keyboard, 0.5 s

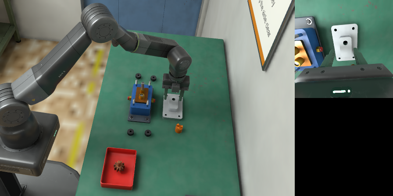R 182 1099 981, 0 100 0, 100 0 -7, 56. Base. Camera 1175, 5 75 66, 100 -6 0

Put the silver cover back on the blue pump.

> d5 f8
